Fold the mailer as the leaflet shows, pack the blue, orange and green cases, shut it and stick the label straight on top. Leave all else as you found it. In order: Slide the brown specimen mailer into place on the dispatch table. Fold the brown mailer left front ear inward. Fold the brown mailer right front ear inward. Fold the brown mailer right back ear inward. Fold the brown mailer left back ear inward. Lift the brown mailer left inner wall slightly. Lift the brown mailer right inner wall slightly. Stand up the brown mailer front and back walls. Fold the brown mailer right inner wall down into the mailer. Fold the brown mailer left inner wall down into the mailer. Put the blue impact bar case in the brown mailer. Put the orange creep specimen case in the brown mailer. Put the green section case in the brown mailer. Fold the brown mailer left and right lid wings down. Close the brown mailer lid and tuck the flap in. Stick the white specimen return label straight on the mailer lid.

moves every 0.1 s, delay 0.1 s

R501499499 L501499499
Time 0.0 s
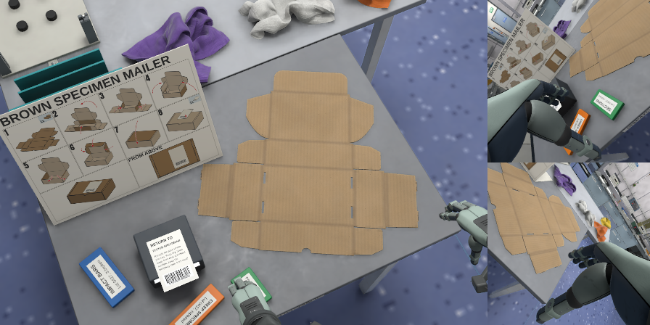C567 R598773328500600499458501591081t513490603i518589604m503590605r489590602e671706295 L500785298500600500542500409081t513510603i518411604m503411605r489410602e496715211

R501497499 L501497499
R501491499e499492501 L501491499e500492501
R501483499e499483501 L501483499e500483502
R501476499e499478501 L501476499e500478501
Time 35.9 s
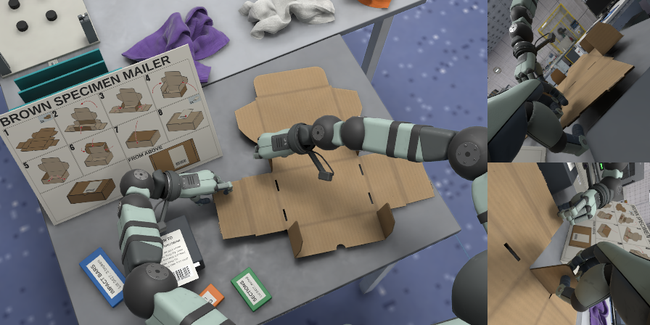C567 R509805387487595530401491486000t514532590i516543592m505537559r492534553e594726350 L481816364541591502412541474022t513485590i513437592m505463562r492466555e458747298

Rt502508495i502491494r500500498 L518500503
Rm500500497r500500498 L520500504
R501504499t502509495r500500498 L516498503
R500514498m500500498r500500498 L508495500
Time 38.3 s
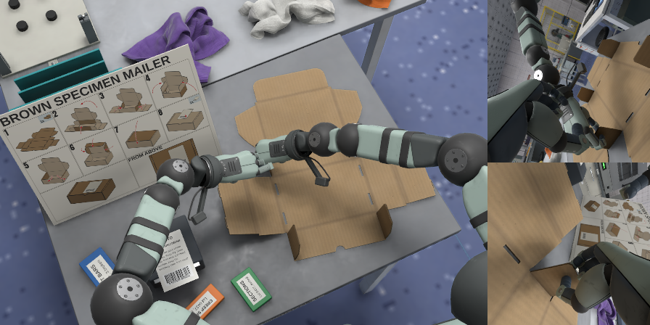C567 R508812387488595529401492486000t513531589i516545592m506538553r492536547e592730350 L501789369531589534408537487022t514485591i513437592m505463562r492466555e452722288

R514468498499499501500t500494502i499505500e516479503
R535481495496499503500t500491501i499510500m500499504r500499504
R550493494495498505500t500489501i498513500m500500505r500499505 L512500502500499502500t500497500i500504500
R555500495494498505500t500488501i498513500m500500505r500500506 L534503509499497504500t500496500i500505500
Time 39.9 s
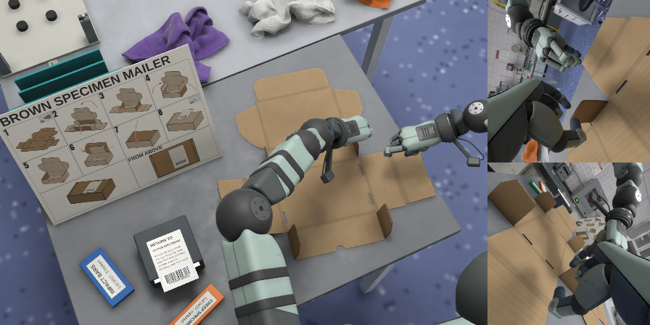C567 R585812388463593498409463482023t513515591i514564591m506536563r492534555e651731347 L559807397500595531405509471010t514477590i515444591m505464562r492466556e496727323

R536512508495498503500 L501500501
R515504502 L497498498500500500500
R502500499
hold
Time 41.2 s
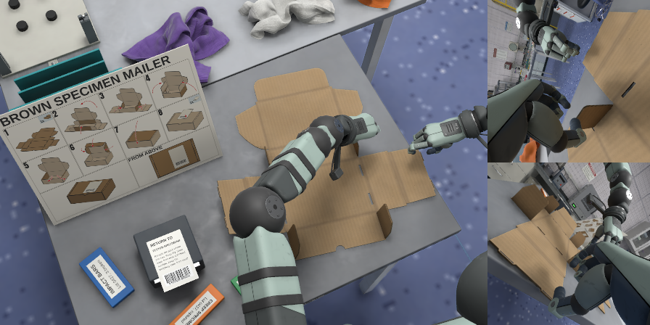C567 R597816390460591492410459483023t513515591i514564591m506536563r492534555e654741345 L560807398498595531405508471011t514477590i514444592m505464563r492466556e502729325

R500495497500501500500 L498512499t500499500i500502500
L498515499t500498500
L497513500t501493498i501506498m500500498r500500498
L498509500t500498500i500502500m500500499r500500499
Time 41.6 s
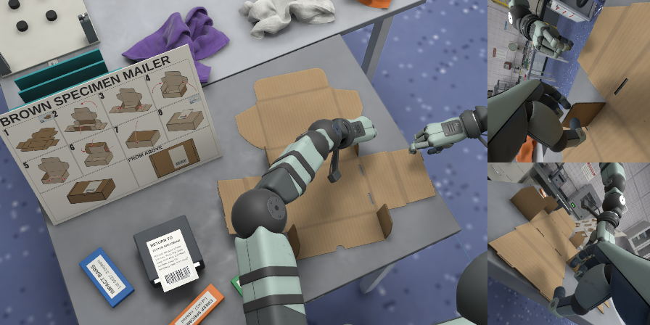C567 R597815390460591493410459484023t513515591i514564591m506536563r492534555e655740345 L560813398498595531405508471008t514475590i515446591m505464562r492466556e503733325

Lt500497500i500505500
Lm500500502r500500501
Li501505500
Lt500498500i501505500
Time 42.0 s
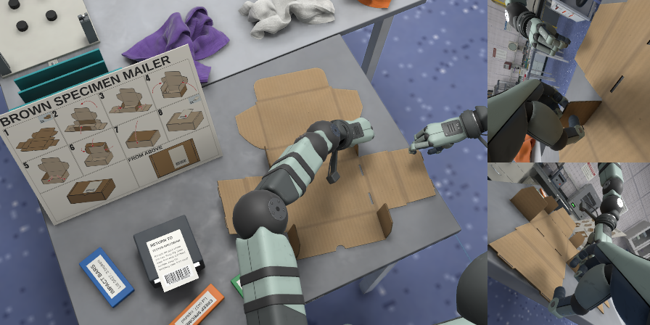C567 R597815390460591493410459484023t513515591i514564591m506536563r492534555e655740345 L560814398498595532405508471003t515472590i515450592m505464561r492466555e503734325

Lt500497500i501505500
Lt500497500i500505500
Lt500496500i500499500
Lt500496500
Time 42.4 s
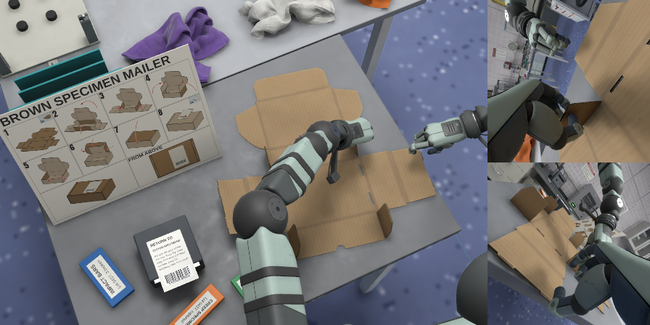C567 R597815390460591492410459484023t513515591i514564591m506536563r492534555e655740345 L560814398498595532405508471000t515470590i516455592m505464562r492466556e503734325

Lt501494497i502506496m500500499r500500499
Lt502488492i503514491m500500497r500500497
L500498498t503483488i504519487
L499490498i502517488m500500497
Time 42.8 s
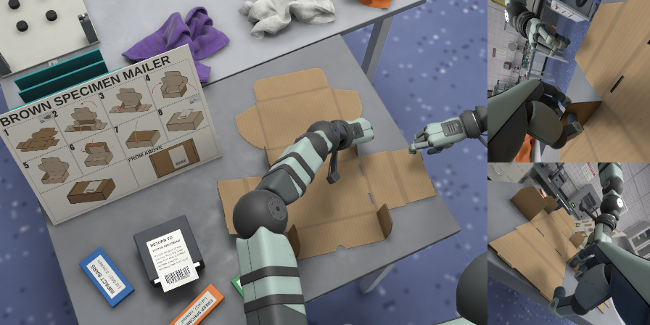C567 R597815390460591492410459484023t513515591i514564591m506536563r492534555e655740345 L560814398498595532405508471000t515468590i517456591m505463561r492466554e503734325

L498482498t503482488m500500497r500500498
R499498498 L498477498i504517487r500500498
R498498498 L498478498i504517486m500500497r500500498
R492500497 L498486498r500500498
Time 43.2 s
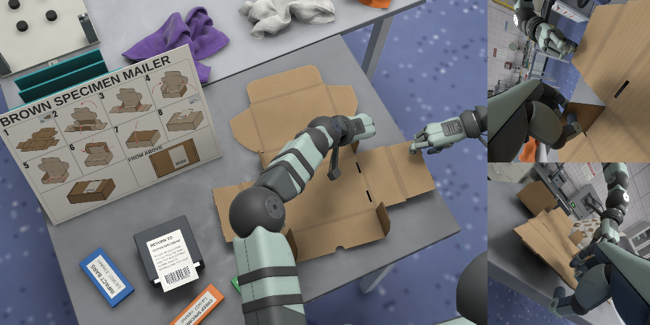C567 R597815390460591493410459484023t513515591i514564591m506536563r492534555e655740345 L559807398498595532405508471000t514468590i516457592m505463557r492466551e502729325

R486501495 L499495499500501500500
R482500494 L499499499m500500498r500500498
R483499495 L499501499e500505500
R488497496 L500509498e502512502
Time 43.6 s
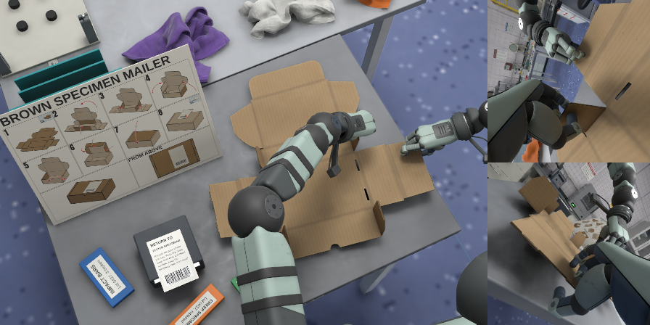C567 R591815389460591492410459484023t513515591i514564591m506536563r492534555e653739346 L559805398499595531405508471000t514468590i516457592m505463555r492466549e501727324

R495494497 L501518499m500499498r500499498e504517502
R499493499501500501500 L502523499e507520503
R499492499502500503500 L501522499501500499500e505520502
R495486497504500506500 L497515498502501496500
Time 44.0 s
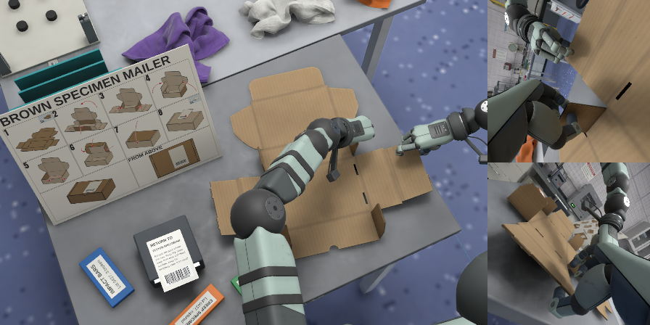C567 R589813388459591493411458483023t513515591i514564591m506536563r492534555e653738346 L560813398499595531404508472000t514468590i516457592m505462553r492465547e502733325

R491477495506500507500t500500499e512495494 L494507498503503492500r500499499
R485471494508499506500 L491507497503504490500
R479469493510499505500 L492508497503503490500
R474471492511500504500 L494508498502502494500
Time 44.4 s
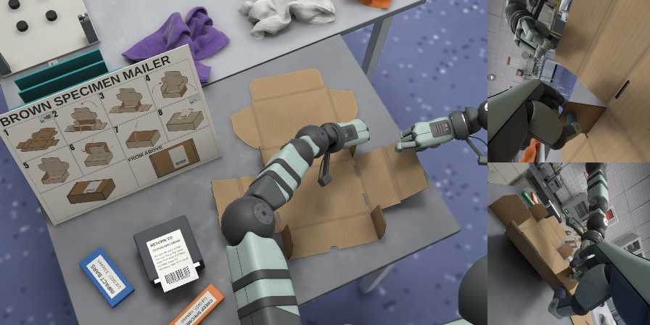C567 R584804387451587502415452478023t513515590i514564591m506536563r492534555e657735344 L559814398511593536405521476000t514468590i516456592m505462553r492464546e498738324

R472475492511500503500t501501500 L497508498t503483489
R473481492508500501500
R475486493505500500500
R482492496503501498500
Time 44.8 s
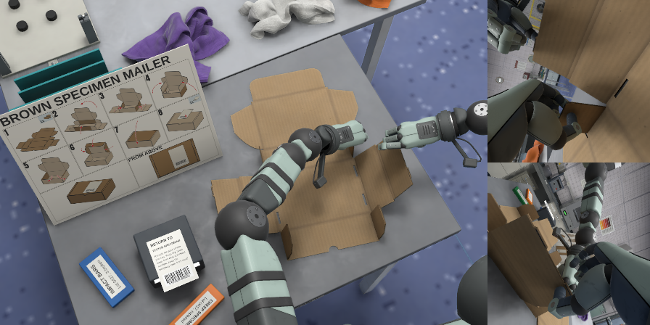C567 R573794384448584514417453472023t513515590i514564591m506536563r492534555e657727343 L558814398515591537406525477000t514468589i516456591m505462553r492464546e495740323

R493495499501501497500
R511488503501502494500
R524481504502503492500 L500507499498500502500t503487493i503514490
R520486493501502494500 L504506499496497509500t501495498i501505497
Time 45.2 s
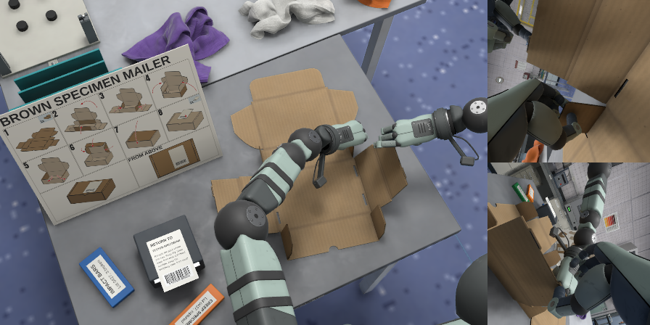C567 R575788385455588518412461473023t514515590i514564591m506536563r492534555e658719340 L558814398515592537406524477000t514468589i516456591m505462553r492464546e496740324

R509498479 L507503500494495516500t500501500i500500501
R503503473e513500490 L506500500495496513500i500499500
R501503472 L501494499i500499500
R499502471 L498479498t501502501i500498500
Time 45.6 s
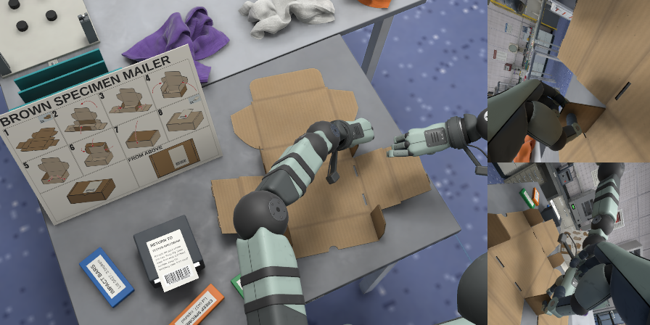C567 R578788377457588518411462473022t514515590i514564591m506536563r492534555e662717336 L560814398498595532404508471000t514469589i516456592m505462553r492464546e503735325

R499502472 L498466497t500504500i499497500
R500501482 L499474497t500508502i499491500m500501503r500501503
L500490498t500510501i499489500m500500505r500501504
R500500499 Lt500512501i499487500m500500506r500500506
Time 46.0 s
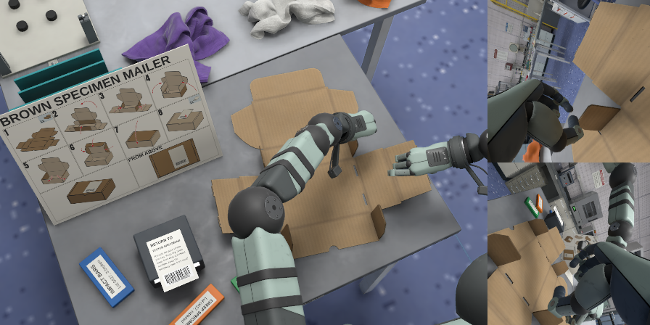C567 R577789367457588518411462473022t514515590i514564591m506536563r492534555e667717333 L560805398498595532405508471005t514474590i515450592m505463554r492465548e501727324

Lt499511501i498489500m500500505r500501505
Lm500500504r500501504
Lt500503500i499496500m500501504r500501503
Lt500500499
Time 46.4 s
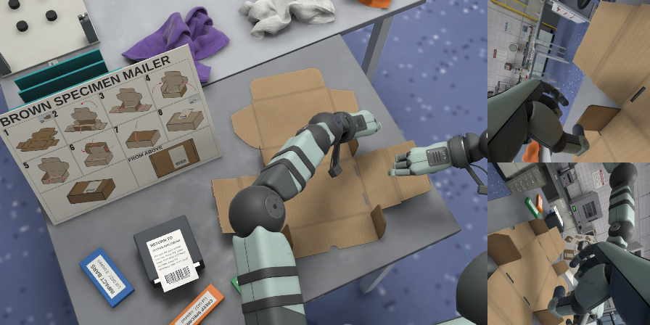C567 R577789368457589518411462473022t514515590i514564591m506536563r492534555e667717333 L560805398498595532405508471023t513486592i513437592m505463560r492466554e501727324

L499499498
Lr500500501
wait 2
Lt500501501i500498501
Lt500508508i500487504m499496510r500500505
Lt501522511i501470504m498477530r499493525
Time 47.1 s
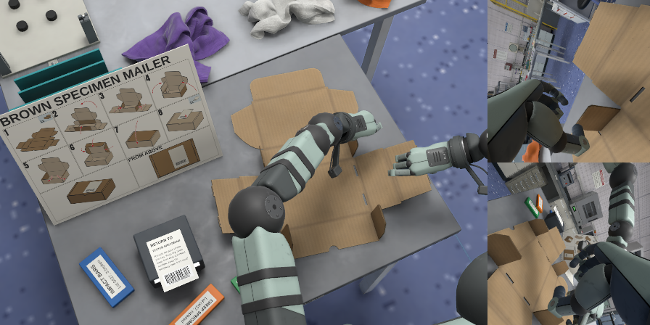C567 R577789368457589518411462473022t514515590i514564591m506536563r492534555e667717333 L560805398498595532405508471026t513487593i513433593m505464564r492466556e501727324

Lt500534505i503462499m498445533r497460541
Lt499538492i505467494m499432518r498436532
Lt498527489m500448502r499434511
Lt499514491i502491496
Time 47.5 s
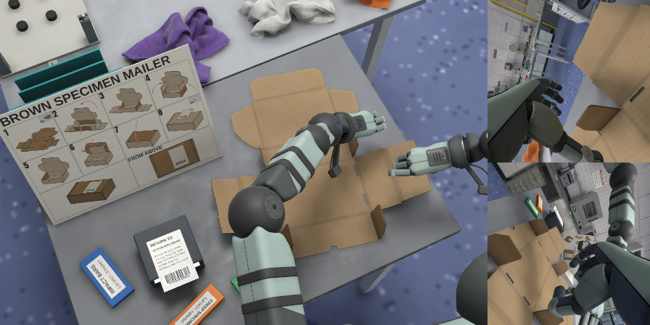C567 R577789368457589518411462473022t514515590i514564591m506536563r492534555e667717333 L560805398498595532405508471081t513521597i517395592m503407598r490422598e501727324

Lt500507494m500489495
Lt501502496r500490494
Rt500499501i499502501 Lt500501498
Rt500491508i499510504m499504510r500500505
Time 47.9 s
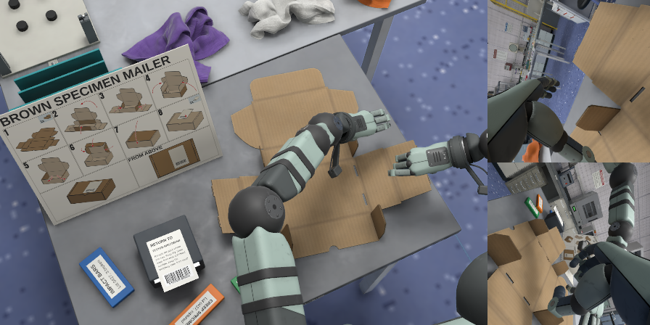C567 R577789368457589518411462473022t514515590i514564591m506536563r492534555e667717333 L560805398498595532405508471081t513531589i518390590m503390591r489392590e501727324

Rt500478511i501529505m498523530r498507525
Rt499465506i503539500m498555533r497540541
Rt499462492i505535494m499568518r496569530
Rt499473489m500552502r497566512
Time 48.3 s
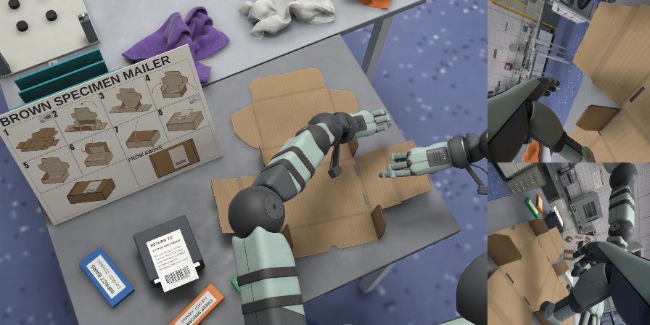C567 R577789368457589518411462473080t514489601i514597596m503568597r488550590e667717333 L560805398498595532405508471081t512531589i518389590m503389591r489389588e501727324

Rt499486490r501540495
Rm500511495r502514494
Rt500498496r502509494
R498501496502500499500t500505504i500497503m500498503r501498503 L492497497498500499500t500497503i500505504m500503503r500503503
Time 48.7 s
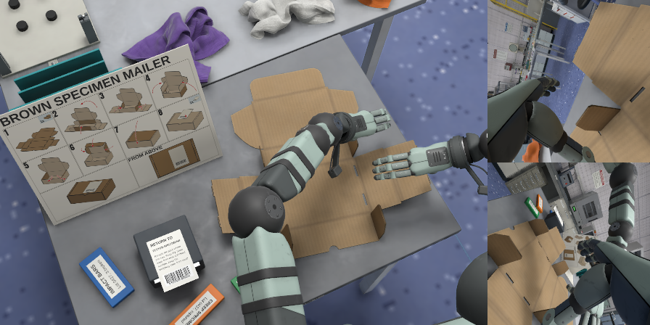C567 R577789368457589518411462473081t512469590i518609590m503608592r488605591e667717333 L560805398498595532405508471081t512531589i518389590m503389591r489389588e501727324

R496504490505501498500t500508507i500494506m500492507r501493506 L478495494495501497500t500493506i500509507m500507506r500507506
R495507486507501498500t500511509i500490508m500488509r500489509 L466493492493502496500t500490508i500511508m500510508r500510508
R494507485508501498500t500509506i500489508m500488508r500489507 L462492491493503495500t500490507i500512508m500511508r500511508
R494508485507501497500t500507504i500488507m500488507r500489506 L464492491493503495500t500493505i500512507m500512507r500511507e478505494
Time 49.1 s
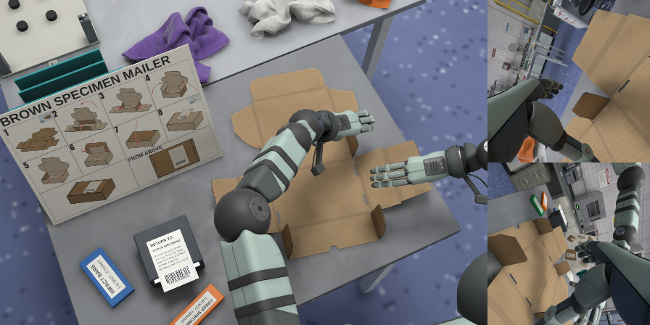C567 R576792364459588525410466471081t513478597i518602596m503601599r489599597e667717332 L550803396503597524404510473081t512524595i518399597m503397597r489397594e496726323

R495508485507502497500i500489507m500488505r500489504 L465492491492502496500t500495503i500512507m500512507r500512507
R495508485507502498500t500504502i500489506m500488503r500488502 L465493491492502496500t500496502i500511505m500512504r500512505
R495508485508501498500t500505503i500489504m500488501r500490501 L464494492492502496500t500495503i500511503m500512503r500512503
R495508485508501498500t500507503i500488502m500490500r500490500 L464496492492502495500t500494504i500511502m500511501r500511501
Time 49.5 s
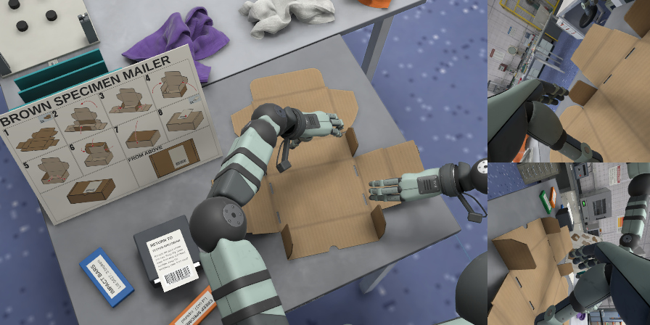C567 R574795359463586535408473471081t513484600i517589604m504586605r489585602e667717333 L535800392510599513404513475081t512517600i518413605m503411605r489411602e486726319

R494507485507501497500t500508503i500490500m500490500r500490500 L464499492492502495500t500493503i500509500m500510500r500511500
R494508485507501497500t500509503i500491500m500490501r500489500 L464502492492503496500t500492503i500509500m500510500r500511500
R494508486507501498500t500510501i500491500m500489500r500489500 L464504492492503496500t500491502i500510499m500510500r500511500
R495508485507501498500t500510501i500490500m500489500r500489500 L465505492492502496500t500490502i500510500m500511501r500511500
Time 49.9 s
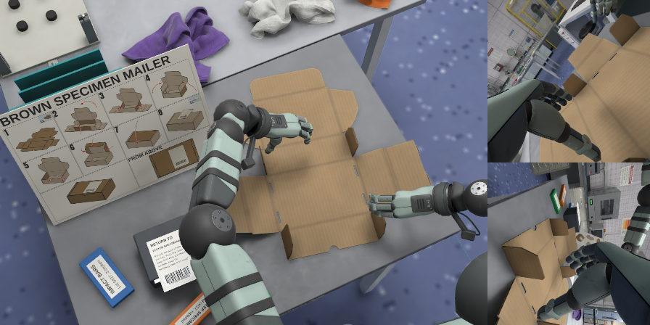C567 R572799353467583545407480469070t513493604i517576605m504574605r490573602e665718335 L519800389516599501404516477072t512509603i517425605m504424605r489425602e482730318

R495507485507501498500t500511500i500489500m500488500r500488500 L464505493492502496500t500489501i500511500m500512500r500511500
R496506488506501498500t500510500i500489500m500488500r500489500 L473504494494502497500t500490500i500511500m500512500r500511500
R498503494t500511500i500489500m500495500r500495500 L488502495t500492499i500510500m500511499
Rt500511500i500495500m500495500r500496500 L498499497t500492499i500505500m500505500r500505500
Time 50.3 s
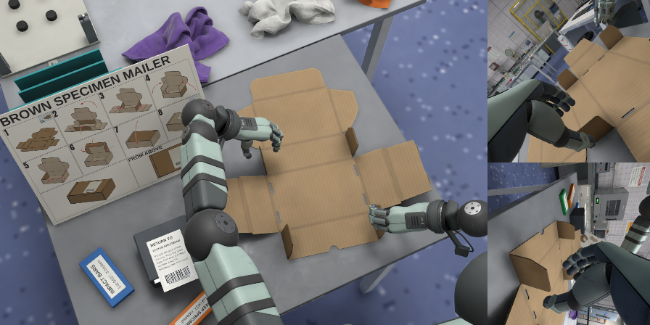C567 R570802348471580553406486469043t513506605i517563605m504560605r490559602e663722338 L507803387521597490404519477046t512496605i517438605m504438605r489438602e483739319

Rt500511500i500495500 Lt500491500i500504500m500504500r500504500
Rt500511500 Lt500490500
Rt500504499i500496499m500498499 Lt500489500
Rt501514497i500491498m500496499 Lt500496500i500503500m500502500
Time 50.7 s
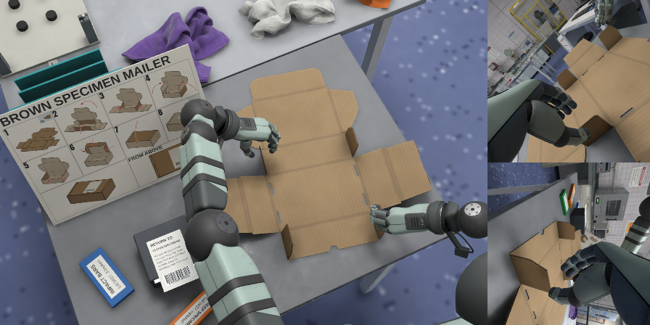C567 R570802348471580553406485469026t513518605i517557605m504557605r490557602e663722338 L507802387521597490404518478030t512486605i517443605m504443605r490443602e483739319

R500500500t500502500i501500500m499500500 L501500498t501487497i500508498m500504498
Rt500506499i500499500m500499500 Lt500498500i500499500m500499500
Rt499497501i500505501m500502500 Lt500498500i500499500m500499500
L501499498t500501501i500495501
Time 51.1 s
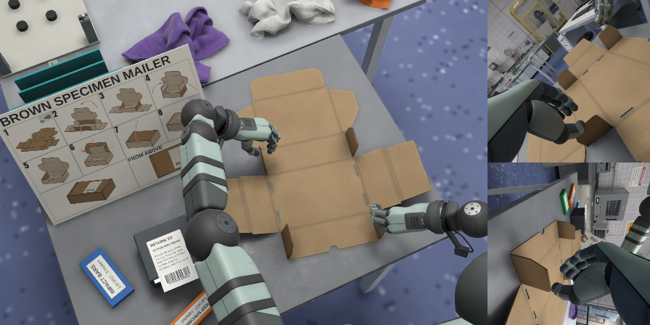C567 R570802349470580553406485469018t513524604i518554605m503555605r490557602e663722338 L507803387521597490404518478019t513478604i517447605m504445605r490443602e483739319

hold
R499501499i500501500 L500501498
R498511500 L500508499
R497521501t500502500i500499500m500499500r500499500 L500517500t500498500i500501500m500501500r500502500
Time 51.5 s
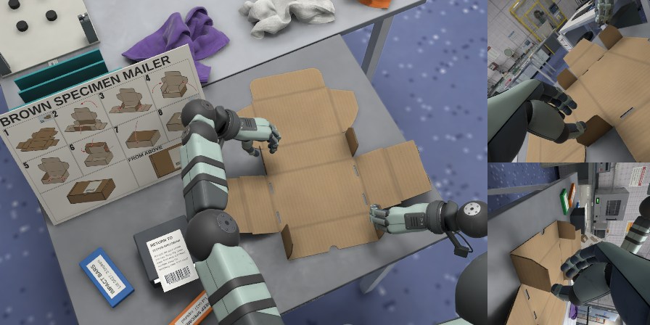C567 R570802349470580553406485469022t512522604i518557605m503556605r490557602e662722338 L507803387521597490404518478022t513478604i517443605m504444605r490443602e483739319

R496525502t500504500i500496500m500496500r500496500 L499522501500500499500t500497500i500503500m500502500r500504500
R496523503 L499521500t501491498i500505499r500504500e531540504
R498515501i500499500m500501500 L501513498t500498500i500502500e525530502
Rt501511497i500495498m500498499r500496500 L504504497t500498500i500501500r500503500e513514500
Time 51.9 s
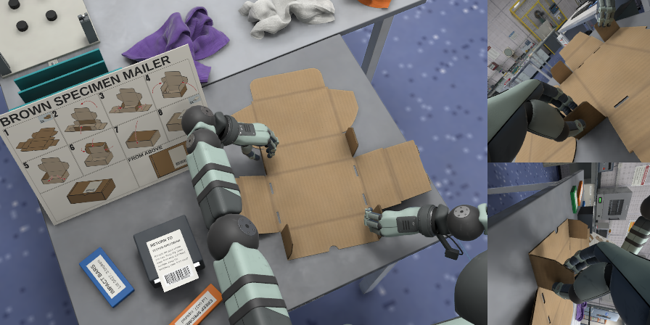C567 R568813350471580553406486470015t512525604i518554605m504553605r490553602e658730343 L507812388522597490404519478014t513473604i517447605m504446605r490447602e491752321

R500500498t500501500i500498500m500498500r500498500 Lt500491497i500506498m500503499r500504500e503502499
Rt500503501i500497501m500496501r500495500 Lt499500500i500502500m500502500r500503500
Ri500499501m500497501r500495500 Lt500498501i500503501m500504501r500505500
Rt500503500i500496500m500496500r500495500 Lm500503501r500506500
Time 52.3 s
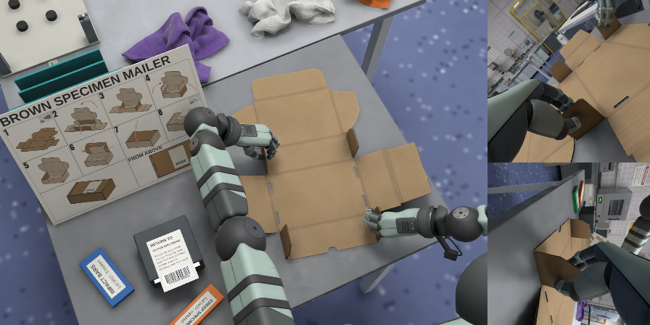C567 R568813350471580553406485469010t513529604i518551605m504551605r490550602e657731343 L507813388522597490404519478008t513470603i517450604m504448605r490450602e495755321

Rt500506500i500494500m500495500r500495500 Lt500499501i500504500m500504500r500506500
Rt500506500m500495500r500495500 Lt500496500i500506500m500506500r500505500
Rt500505500i500495500m500495500 Lt500495500i500506500
Rt500503499i500496500m500498500r500499500 Lt500499500i500506500m500505500r500501499
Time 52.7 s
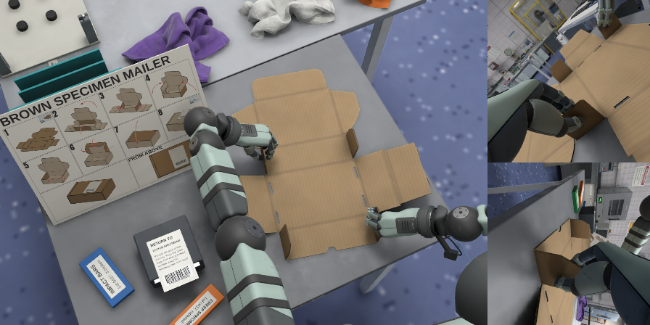C567 R568813350471580553406485469001t513532605i518546606m504546605r489544603e657731343 L507813388522597490404519478004t513470605i517454606m504453606r489456603e494755321

Rt502516493i499491496m500497498r501497499 Lt500494498i500504498m500502499r500503499
R500500500t504529485i499485492m500494496r501495498 Lt502481492i499510495m500504497r501505498
Rt505535479i499481489m501492494r501494497 Lt504469484i499515492m500507496r501505498
Rt504532481 Lt505467481i499517491m500508495r501507497
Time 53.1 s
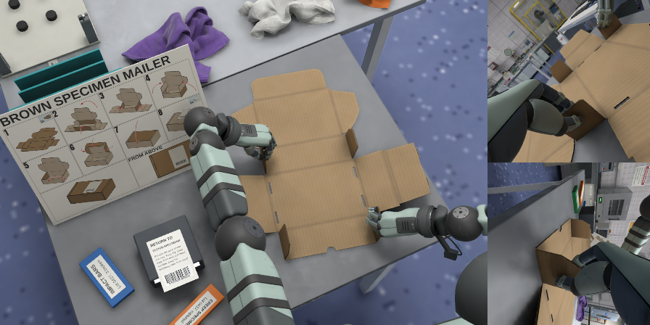C567 R568813350471580553406486469000t513535604i515545605m503544605r490543602e657731343 L507813388522597490404519478000t512468604i517457605m504456605r489456603e494755321

Rt504532481i501480490m501492496 Li499518491
R499500499 L500500497501500501500t505469482m501508495e496498499
R499499500495500499500 L499501498504500503500i499518490r502508496e478488495
R499498502488500498500e494487502 L500499496508500503500e465478491
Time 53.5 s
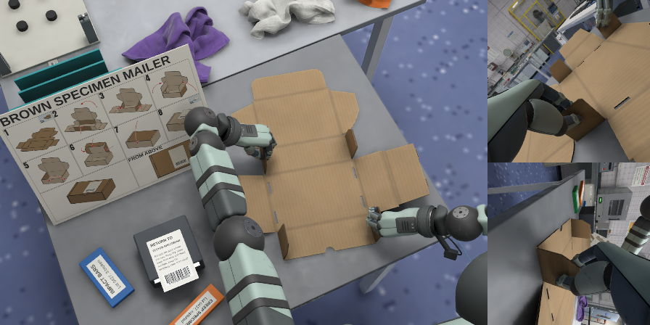C567 R568813350471580552406485469000t514535604i517545605m505544604r490542602e657731343 L508813389520598491404518479000t512466604i517457605m502456604r488456603e494754321

R498497504485500497500 L502498492509499501500e469475491
R498497504484500496500 L503498492510499500500e480478493
R498497506483501496500 L503498493511500501500e485475495
R497496510477500495500 L504498490515500503500e488464495
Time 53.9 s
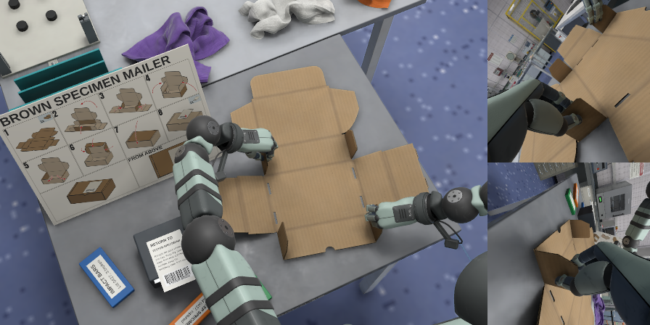C567 R568813351474591533405483472000t514535604i517544605m505544604r490542601e654724344 L508812387518598505404519481000t512466604i518457605m503456604r489456603e481744318

R496496514472499493500r500497499 L505498487520499504500
R495497516469499492500 L505499484523499504500
R494498516470500493500 L506500483525499505500
R493500516478500496500i498482490r502494497 L506501482525499505500
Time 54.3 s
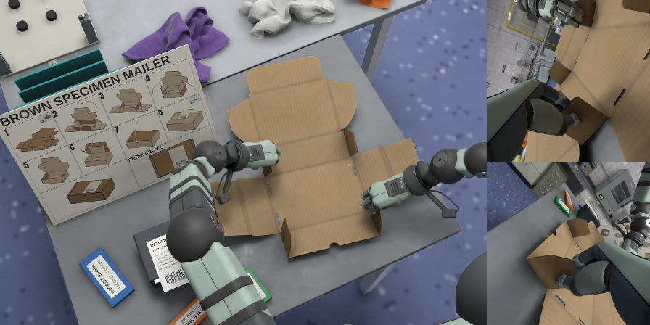C567 R567812356484598493404483478000t513535604i518544605m505545605r489543602e646719347 L509811383512593533403518485000t513466603i518457605m503456604r489456603e477726315

R494501515486499498500 L507503482525499506500t504471484i498519490r502508496
R494502514494499499500i498481490m499489495r501495498 L507505483525500506500
R494505513498499500500 L507507485523500506500
R494508512500499501500 L507508487520500504500
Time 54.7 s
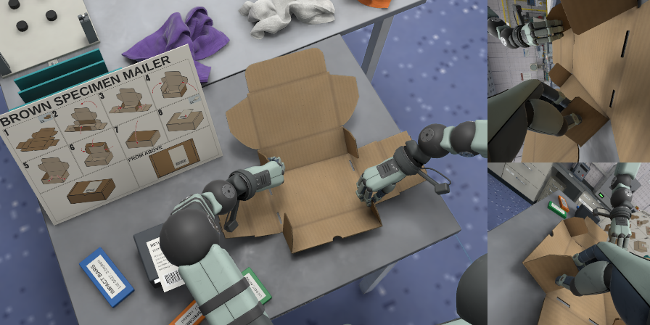C567 R566812361488596476404483480000t513535604i518544605m504546605r489543602e638723350 L510811378503576565402514488000t512466604i517456605m503456604r490457603e476718312

R495512511 L508509488515501503500
R495515510501500501500 L508508490508501501500
R496518509 L507507492502500500500
R497519508 L507506495t506469483r501506497
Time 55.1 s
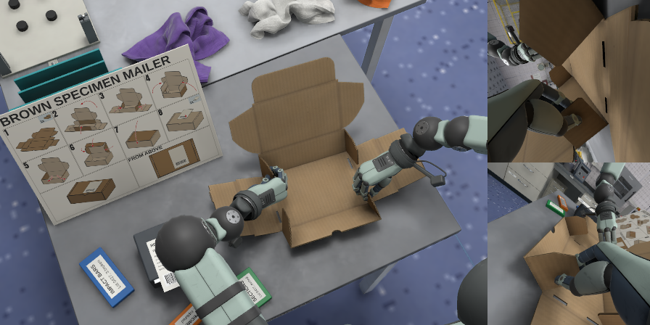C567 R564813364489596474404483478000t515535604i518544605m503546606r489543602e635725352 L511813374498562578401512488000t512467604i517457605m503457604r490457602e474723312

R498519505 L507507494
L508510492499501498500
R499517501502501501500 L509512490
L509513491498501498500
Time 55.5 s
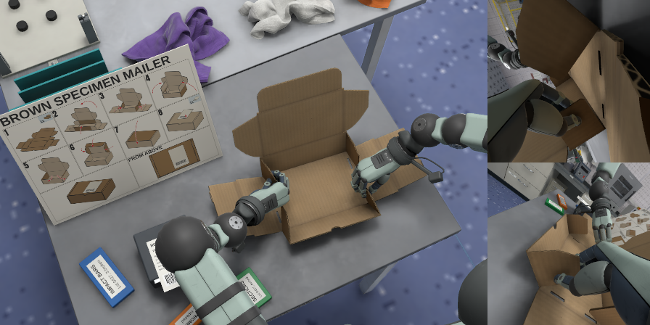C567 R564814366489596474404483478000t517535604i518544605m503547606r489543602e633726352 L512814372497561579402512486000t510467604i517456605m503457604r490457602e473725312

L508513493498501498500
R499516500 L507513494
L506513495t510469483m501507497r500504498
L505515496
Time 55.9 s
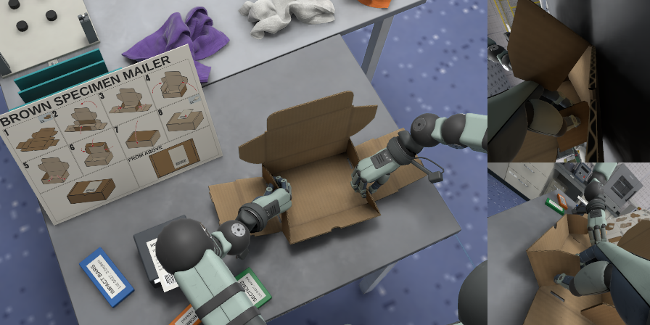C567 R564814366489596474404483477000t517535604i518544605m503547606r489543602e633727352 L513817370496561579402513485000t508467604i517456605m503457604r490458602e473728312

L505517496t509468482
L504517496
hold
L503515496499503501500
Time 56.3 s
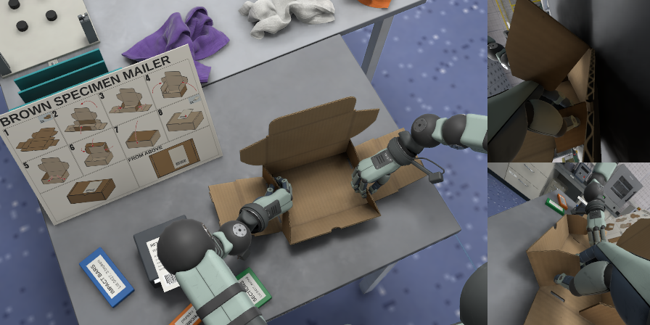C567 R564814366489596475404483477000t517535604i518544605m503547606r489543602e633727352 L513817370496563578402514484000t508467603i517455605m503457604r490458601e473728313

hold
L503515497
hold
R499515501 L503514497497503499500
R500514501 L502512498491502498500
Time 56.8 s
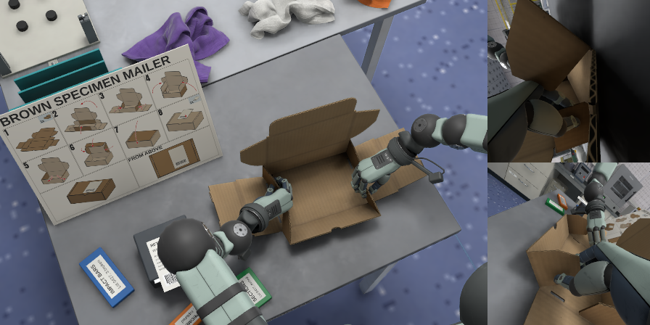C567 R564814366489596475404483477000t517535604i518544605m503547606r489543602e633727352 L513818369496563577402514483000t508467603i517455605m503457604r490458601e473728313

R501512501 L501510499488501496500
R501510501 L501507500487501495500
R500510503501500501500 L502506500489501497500
R499512505
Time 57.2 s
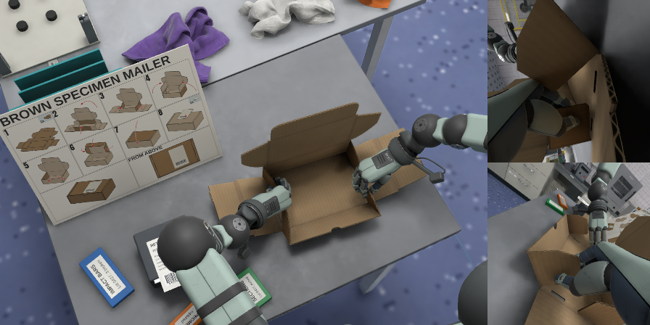C567 R564814366489596474404483477000t516536604i518545605m503547606r489543602e634726352 L513818369498573568404516479000t507466603i517455606m503457604r490458602e474724312

R497514507502500501500
R497516508
R497518509
R497519509 L503508500497502499500
